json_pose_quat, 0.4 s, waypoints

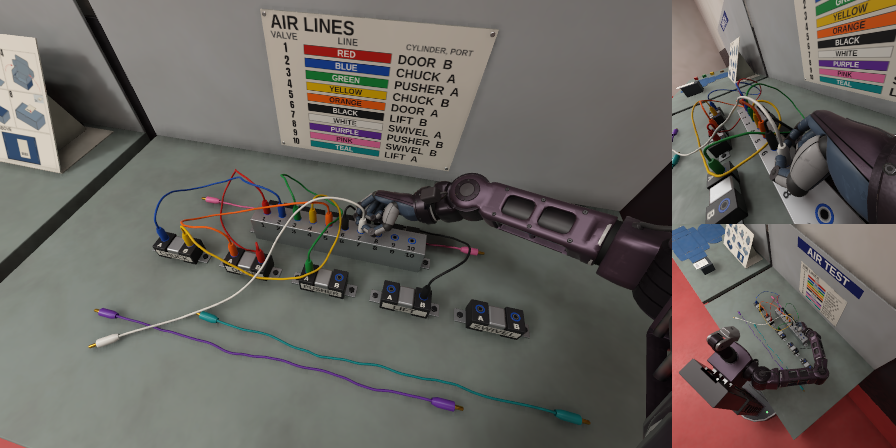R 504 -45 73, -37 71 -60, 90 43 -5, 2, tips 16 29 90, 15 49 94, 6 38 53, -8 37 46, -18 35 42. Base. Head 0 50. Camera 129 -1 531, 64 0 -77, 0 -100 0
{"arm": {"position": [0.504, -0.045, 0.073], "rotation": [0.388, -0.487, -0.751, -0.218], "gripper": 0.002, "thumb": [0.016, 0.029, 0.090], "index": [0.015, 0.049, 0.094], "middle": [0.006, 0.038, 0.053], "ring": [-0.008, 0.037, 0.046], "little": [-0.018, 0.035, 0.042]}, "base": [0.000, 0.000, 0.000], "head": [0.000, 0.872]}

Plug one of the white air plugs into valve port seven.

{"arm": {"position": [0.503, -0.047, 0.074], "rotation": [0.389, -0.488, -0.750, -0.218], "gripper": 0.000, "thumb": [0.017, 0.045, 0.081], "index": [0.019, 0.033, 0.080], "middle": [0.006, 0.037, 0.055], "ring": [-0.009, 0.036, 0.048], "little": [-0.018, 0.035, 0.043]}, "head": [0.002, 0.873]}
